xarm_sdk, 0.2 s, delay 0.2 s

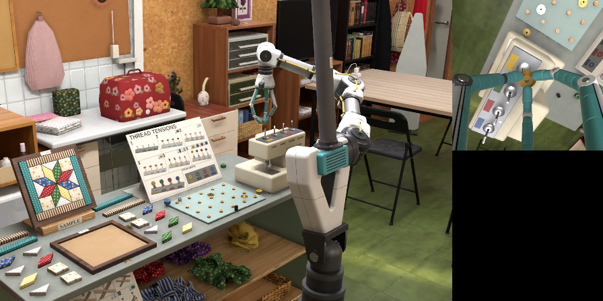R 598 -372 1070, 0 1 -100, 100 0 0, 16, tips 0 -14 198, 12 7 199, -14 8 199. Base. Camera -893 1389 1717, 66 -68 -32, -71 -70 1
arm.set_servo_cartesian([598.2, -372.1, 1070.3, 179.9, -0.5, 90.1])
arm.set_gripper_position(78)
arm.move_thumb(0.0, -14.0, 197.8)
arm.move_index(12.2, 6.6, 198.6)
arm.move_middle(-13.5, 7.6, 198.7)
base.move(0.0, 0.0, 0.0)

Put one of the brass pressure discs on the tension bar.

arm.set_servo_cartesian([595.5, -380.1, 1063.9, 180.1, -0.2, 90.1])
arm.set_gripper_position(5)
arm.move_thumb(0.0, -6.2, 195.1)
arm.move_index(0.1, 0.4, 193.7)
arm.move_middle(-0.7, 0.4, 193.7)
